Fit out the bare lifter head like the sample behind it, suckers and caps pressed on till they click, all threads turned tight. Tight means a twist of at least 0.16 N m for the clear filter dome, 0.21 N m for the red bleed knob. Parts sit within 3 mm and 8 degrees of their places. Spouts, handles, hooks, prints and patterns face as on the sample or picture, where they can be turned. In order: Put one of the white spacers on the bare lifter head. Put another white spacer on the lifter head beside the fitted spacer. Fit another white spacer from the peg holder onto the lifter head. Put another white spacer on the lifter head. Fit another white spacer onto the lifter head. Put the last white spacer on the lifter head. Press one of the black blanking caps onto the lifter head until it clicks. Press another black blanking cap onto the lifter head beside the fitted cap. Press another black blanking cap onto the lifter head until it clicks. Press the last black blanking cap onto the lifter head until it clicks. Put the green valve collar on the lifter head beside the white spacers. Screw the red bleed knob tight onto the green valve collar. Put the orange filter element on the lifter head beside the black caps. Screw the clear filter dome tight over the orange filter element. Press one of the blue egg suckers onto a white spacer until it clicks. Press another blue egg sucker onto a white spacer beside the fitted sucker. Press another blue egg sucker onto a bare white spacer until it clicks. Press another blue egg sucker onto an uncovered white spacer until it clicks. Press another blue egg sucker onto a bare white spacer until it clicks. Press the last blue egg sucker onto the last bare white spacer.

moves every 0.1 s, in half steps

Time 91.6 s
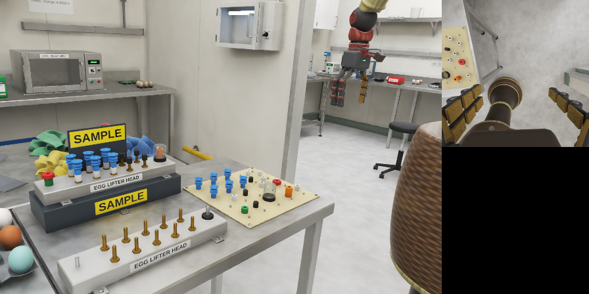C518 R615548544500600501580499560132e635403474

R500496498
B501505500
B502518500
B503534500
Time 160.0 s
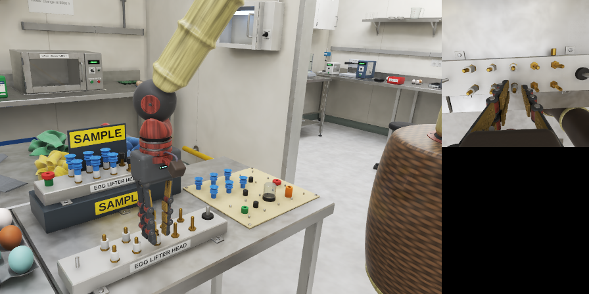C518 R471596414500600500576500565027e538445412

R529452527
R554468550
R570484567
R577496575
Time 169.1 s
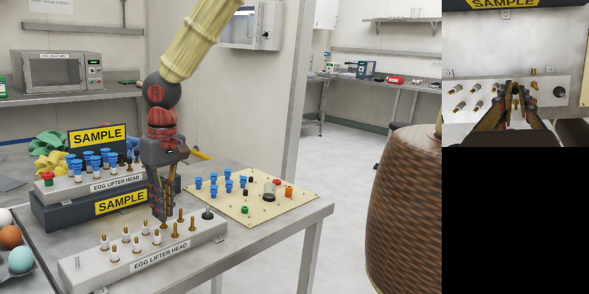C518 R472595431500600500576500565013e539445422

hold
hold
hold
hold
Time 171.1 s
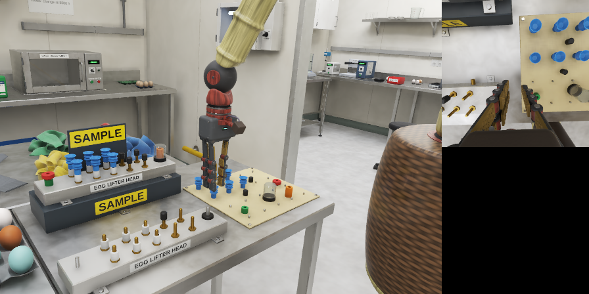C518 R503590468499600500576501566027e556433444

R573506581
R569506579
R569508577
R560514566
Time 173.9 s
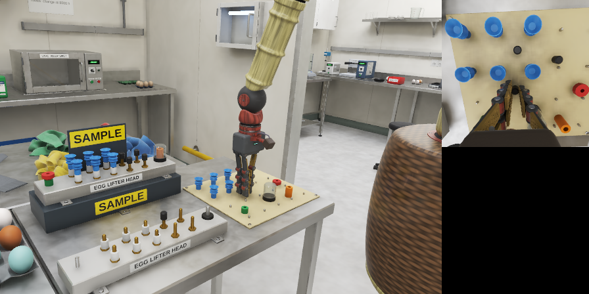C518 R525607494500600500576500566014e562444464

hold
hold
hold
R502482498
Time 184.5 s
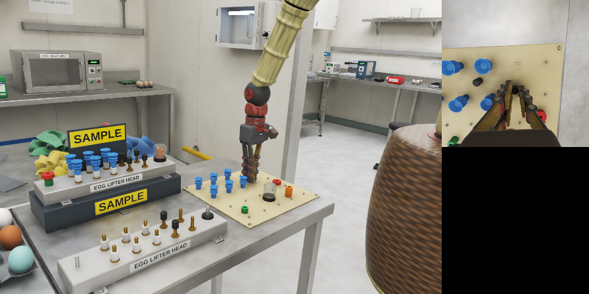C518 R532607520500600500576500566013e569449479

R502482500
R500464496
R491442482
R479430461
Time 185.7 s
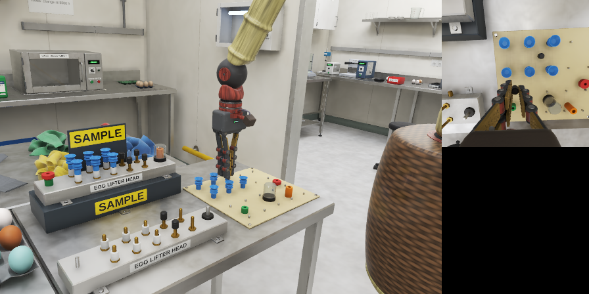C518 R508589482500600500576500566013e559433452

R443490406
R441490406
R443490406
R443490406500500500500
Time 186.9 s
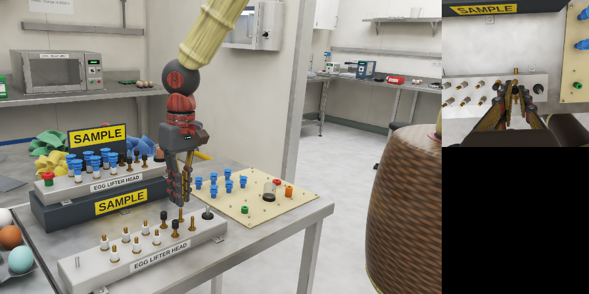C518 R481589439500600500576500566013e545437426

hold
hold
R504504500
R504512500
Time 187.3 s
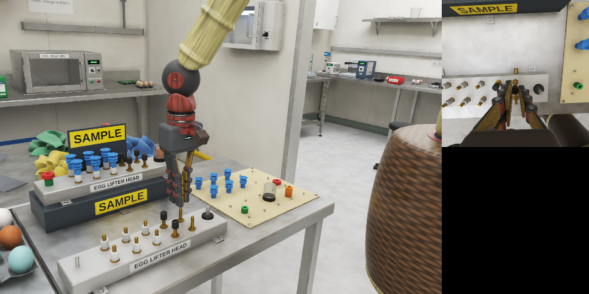C518 R481589439500600500576500566013e544437426

R504518500
R502516500
R502512500
R504510500
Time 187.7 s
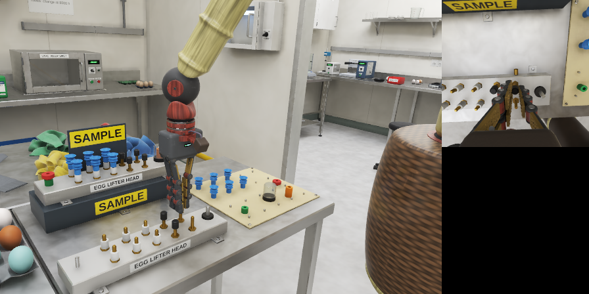C518 R481593439500600500576500566013e543440426

R504512500
R504518500
R504522498
R504528498
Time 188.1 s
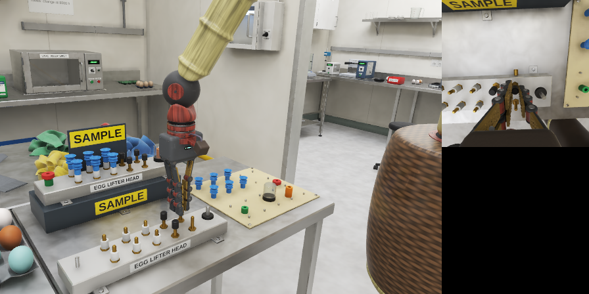C518 R481594439500600500576500566013e542442427

R504530498
hold
hold
hold
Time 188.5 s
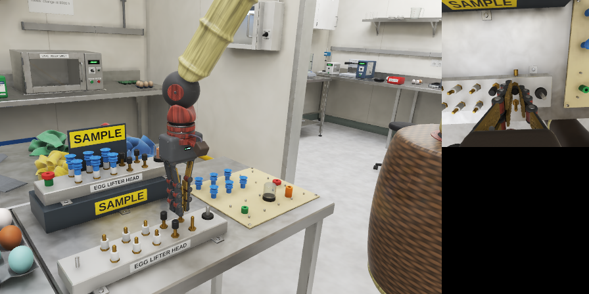C518 R481595439500600500576500566013e541443427

R504516498
R504506498
R504498498
R504492498
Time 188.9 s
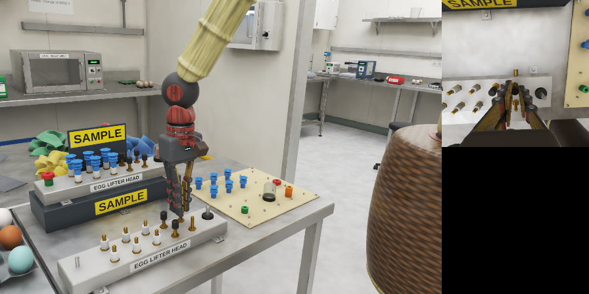C518 R481595439501600500576499566013e542442426

R504490498
hold
hold
R504490498500500502514
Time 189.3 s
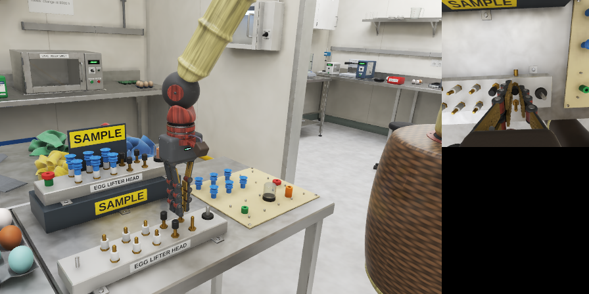C518 R481595439500600500576500565013e542441426

hold
hold
hold
hold
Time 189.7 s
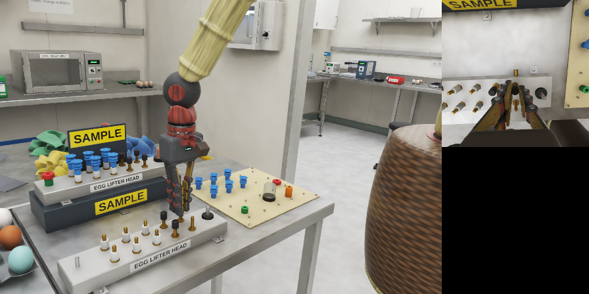C518 R481595439500600501576500565014e543440426

hold
hold
hold
R502490502
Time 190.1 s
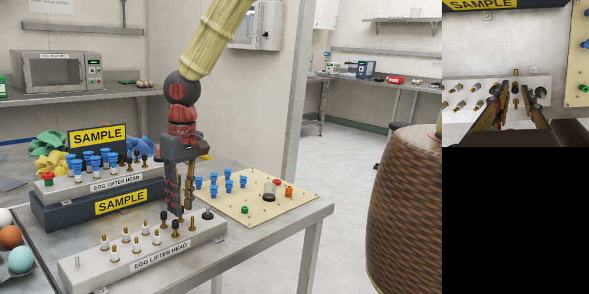C518 R481594438500600500576500566027e543441426

R502478500
R510466512500502500500
R521462533
R532470561500506500500
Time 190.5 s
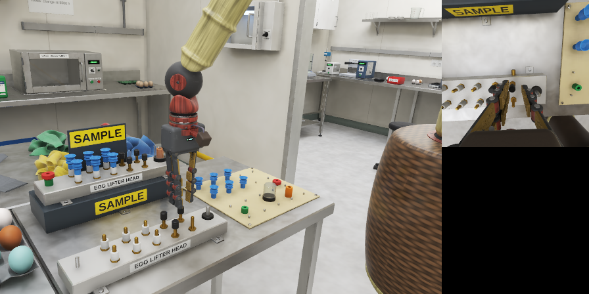C518 R482590441500600501576500565027e545436428

R539486582498512500500
R543498594500516500497
R546504598500518498500
R546506596502518498496
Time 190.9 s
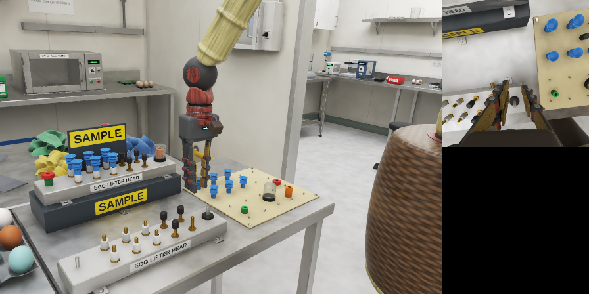C518 R491588461500600499583501556027e550435439

R547506594502518500500
R547506594502520500500
R546504596502520500500
R546504596502520500500
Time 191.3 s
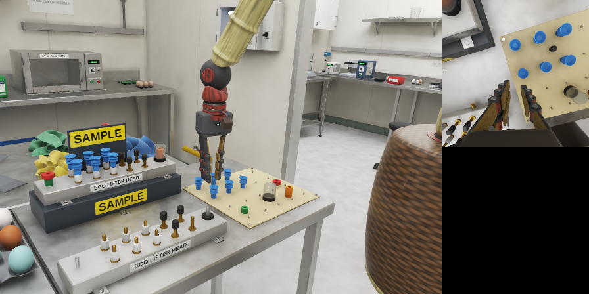C518 R500590481500600500590500544023e555436451

R546506596502518500500
R543508594502518500500
R541510590502516500500
R537514575500512500500
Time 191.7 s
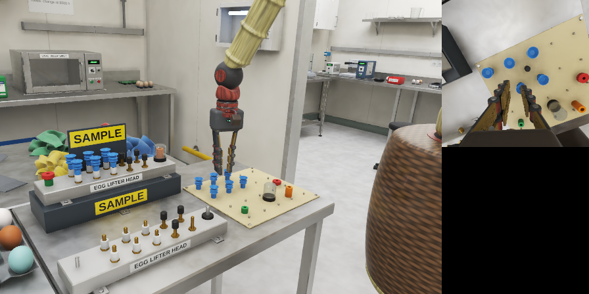C518 R509593501500600500595500532023e560440463

R530518559502506500500
R521520537
R509516518502502500500
R506510504
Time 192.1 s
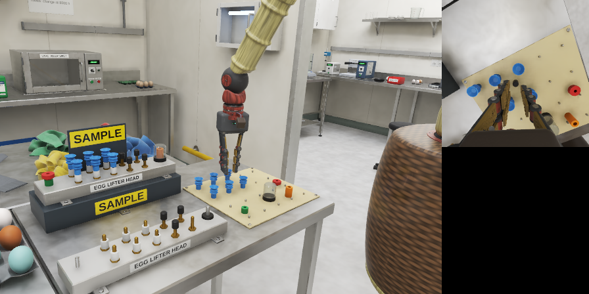C518 R513597511500600500596500529023e561444469

R504504500
hold
hold
R502512498
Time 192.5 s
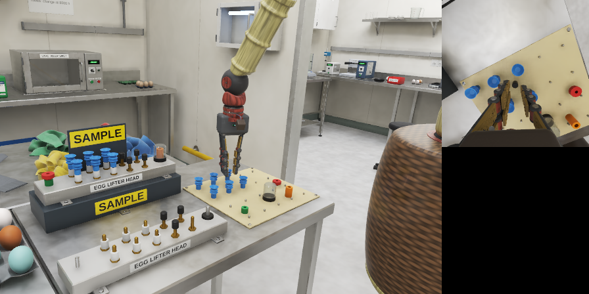C518 R513598511500600500596500529023e561445470

R502528498
R502538498
R502534500
R504522500
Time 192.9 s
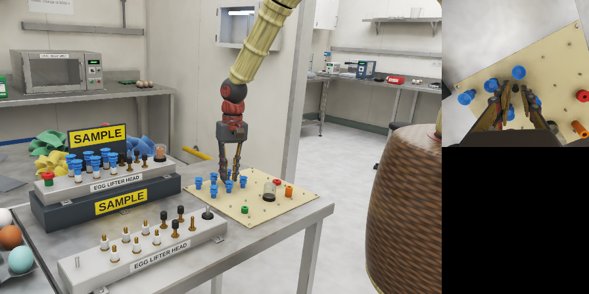C518 R513605511500600500596500529023e559450471

R504510498
hold
hold
R502496500500500500477
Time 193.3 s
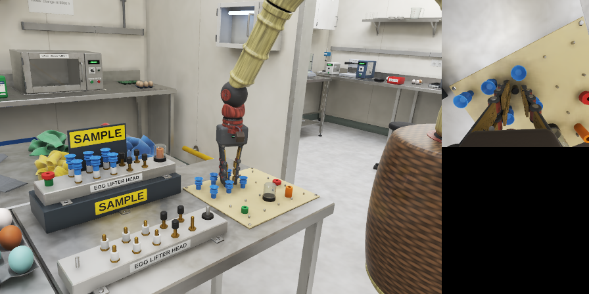C518 R513607511500600500596500529023e559452471

hold
hold
hold
hold
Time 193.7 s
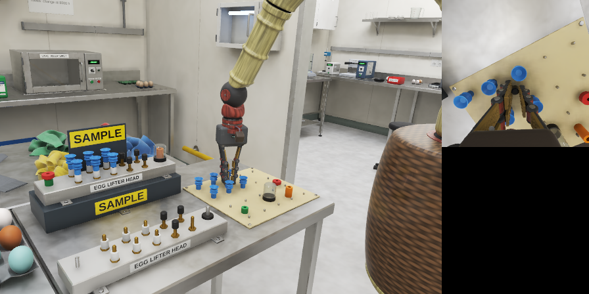C518 R513607511500600500596500529015e559452472

hold
hold
hold
hold
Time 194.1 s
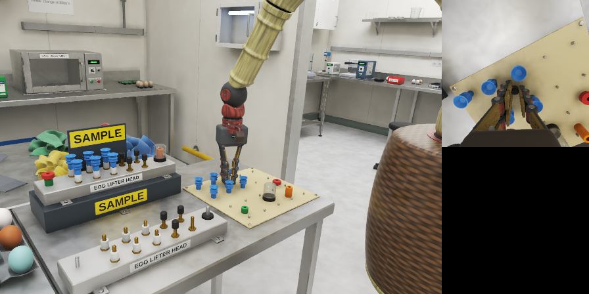C518 R513607511500600500596500529014e559452472

hold
hold
hold
R502480498
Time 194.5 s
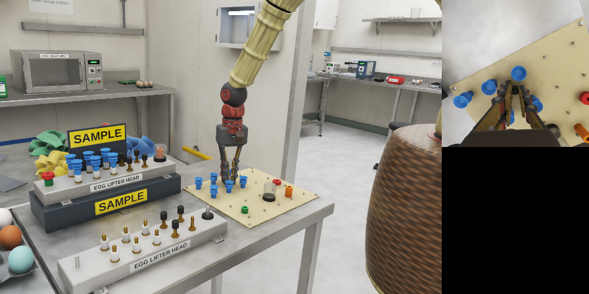C518 R513607511500600500596500529013e559452472

R502462496
R497436484500496500500
R493420462500494500500
R482422435500490500500
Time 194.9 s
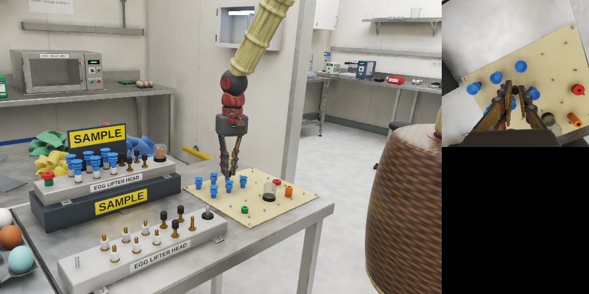C518 R512596507500600500595500531013e561442467

R477440411500486500500
R472462397498482498500
R468476393498482500500
R468488393498482500500
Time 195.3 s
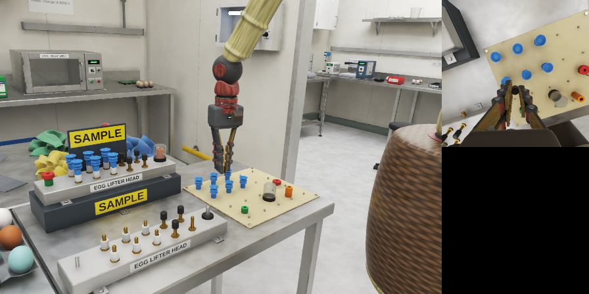C518 R506587487500600501591500542013e559433453

R470494391498482500500
R472496389498482500500
R470496389498482502500
R470496389498482502500
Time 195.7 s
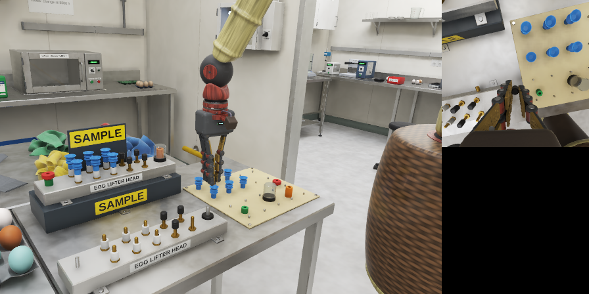C518 R499586463500600501585500553013e554431440

R470496389498482500500
R470496393498482500500
R472496399498484500500
R475498415498490502500
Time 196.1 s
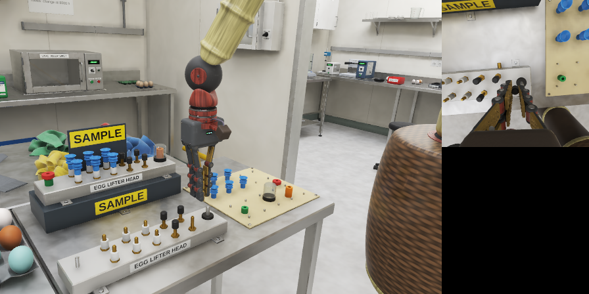C518 R493586443501600501578499563013e550431427

R480502433500496502500
R490508456
R497510476
hold
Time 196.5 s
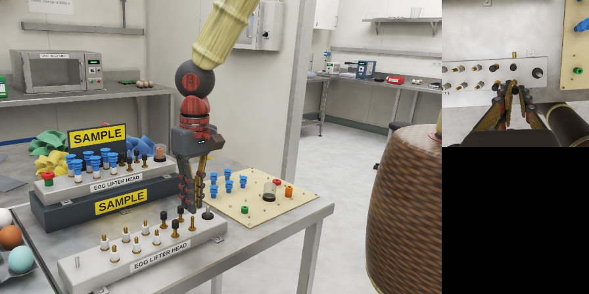C518 R489588430500600501576499565013e548433421

R502498498
hold
hold
R502504498
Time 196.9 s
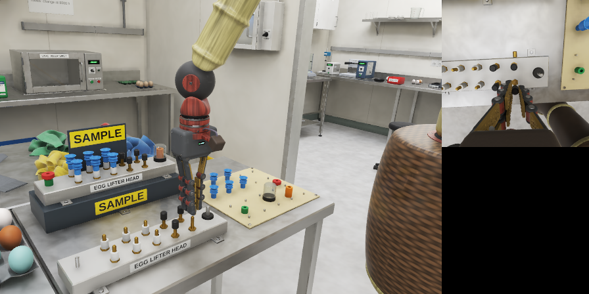C518 R489589430500600500576500565013e548433421

R502512498
R502518500
R502516500
R504512500
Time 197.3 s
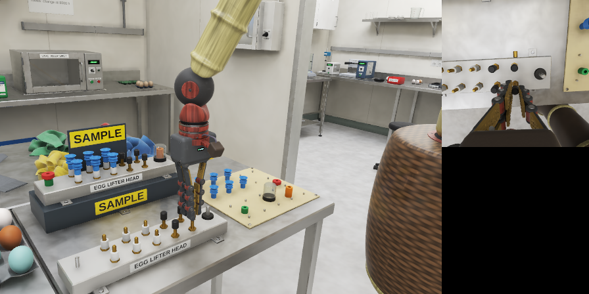C518 R488592429500600501576500565013e546436421

R504510498
R504514498
R504520500
R504522500
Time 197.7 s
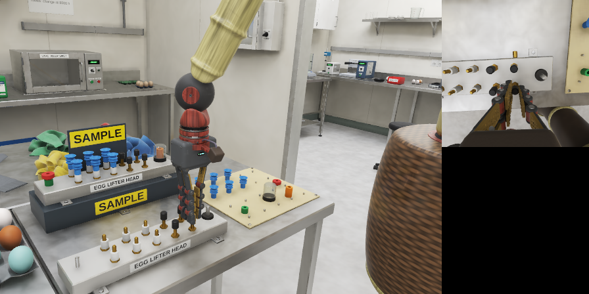C518 R488595430500600501576500565013e545437421

R504528498
hold
R504528498
hold
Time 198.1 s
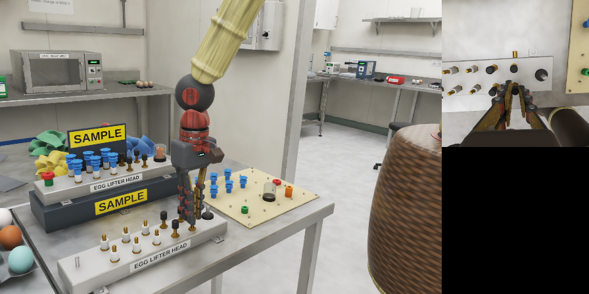C518 R489595430500600501576500565014e544439421

hold
R504516498
R504506498
R504498498
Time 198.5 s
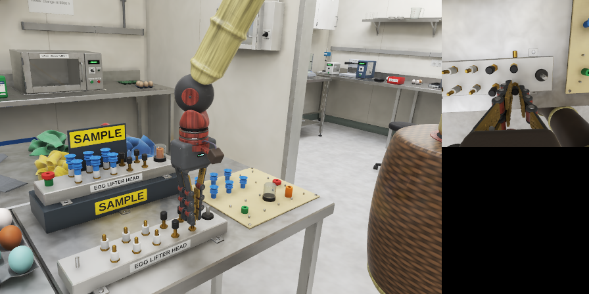C518 R488595430500600500576500565013e544439421

R504492498
hold
hold
R502490498500498500514
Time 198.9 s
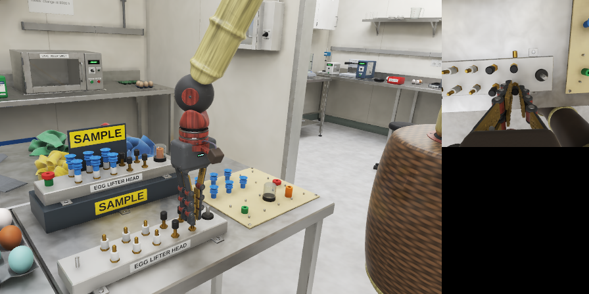C518 R489595430500600500576500565013e545438421

hold
hold
hold
hold
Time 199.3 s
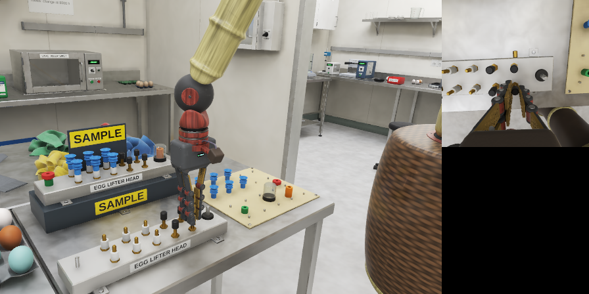C518 R488595430500600500576499566014e545437421

hold
R504498500
hold
R504490500
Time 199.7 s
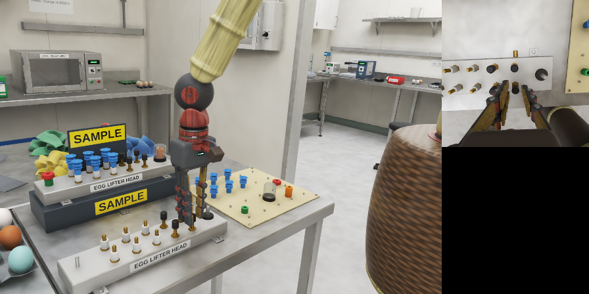C518 R488595429500600500575499566027e545437421

R504476500
R514466511
R531462531
R552474554500500502503
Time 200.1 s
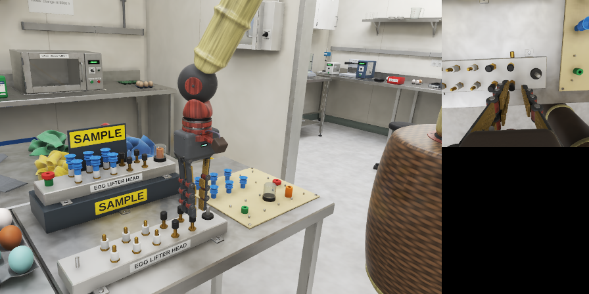C518 R491589432500600501575499566027e549432423

R569490573
R581506581500502500505
R581510583
R579514579500500498500
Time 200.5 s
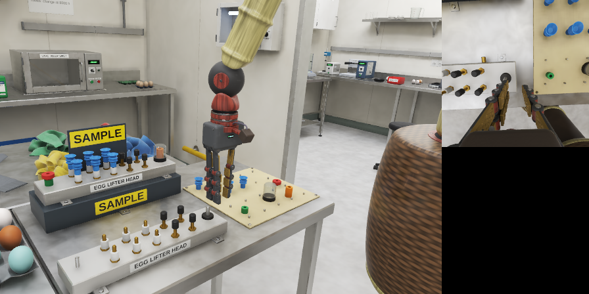C518 R504589447499600500576501565030e556429433

R575516577
R568520567
R554524554
R539524535
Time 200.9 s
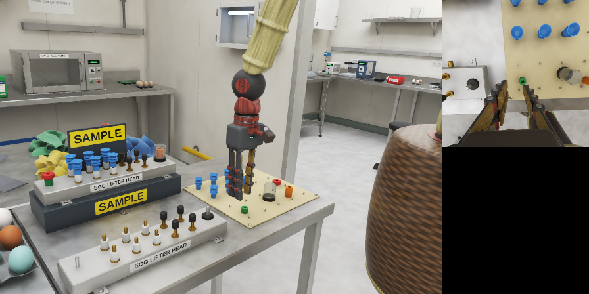C518 R520594463500600499576501565032e560430444

R521520519
R510514506
hold
hold
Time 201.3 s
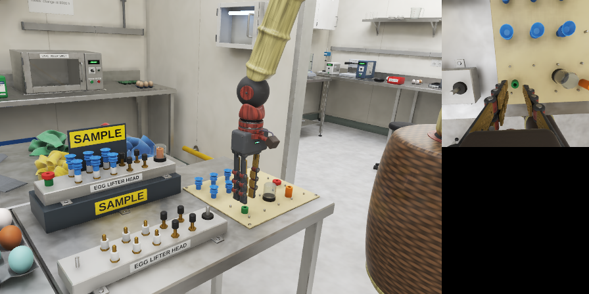C518 R523598466500600500576500565032e560433446

hold
hold
R502514500
R502532498
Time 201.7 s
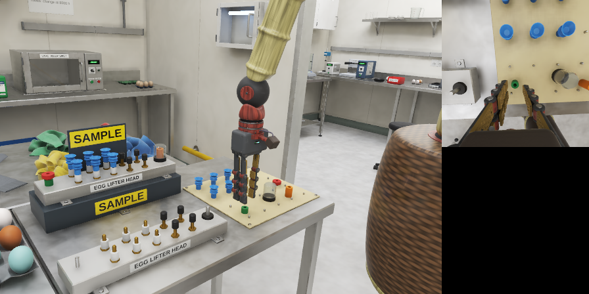C518 R523599466500600500576500565032e559434447

R502538498
R500530500
R504520500
R504508500
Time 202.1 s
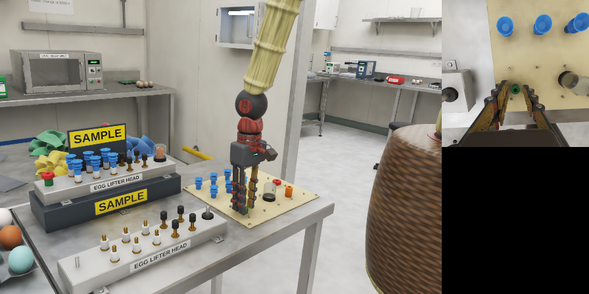C518 R522607466500600500576500565032e556440448

R504500498
hold
hold
R502496500500500500468
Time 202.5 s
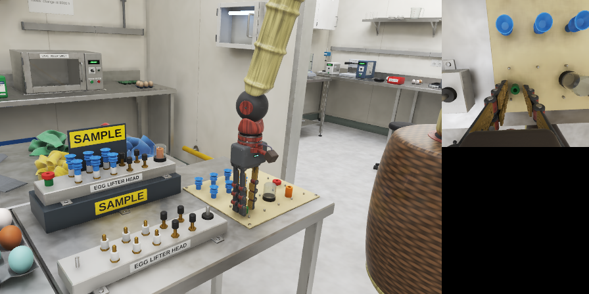C518 R523607466500600500576500565032e556440448

hold
hold
hold
hold
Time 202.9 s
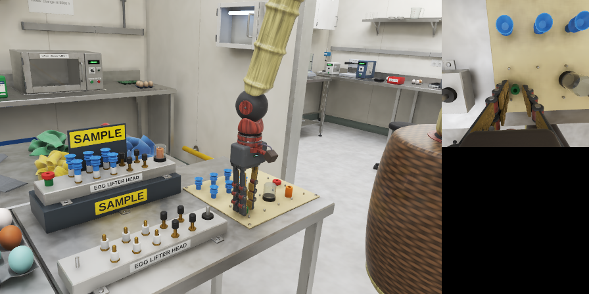C518 R523607466500600500576500565026e556440448

hold
hold
hold
hold
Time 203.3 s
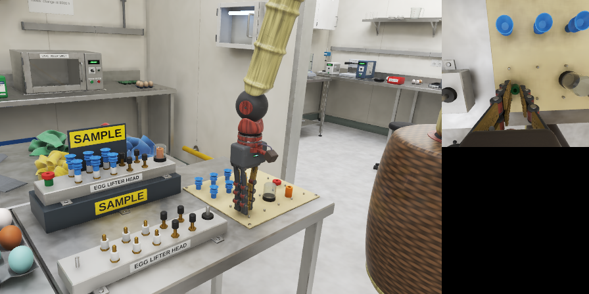C518 R523607466500600500576500565018e556440448

hold
hold
hold
R502484500
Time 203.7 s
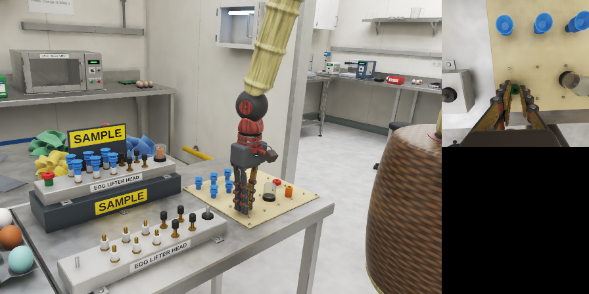C518 R523607466500600500576500565017e556440448

R500466498
R490440490
R479424479
R457426460
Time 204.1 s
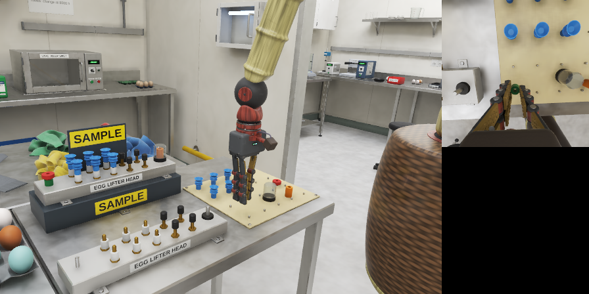C518 R520596464500600501576500565017e559432444

R438440446
R424458435
R419474431
R419486429
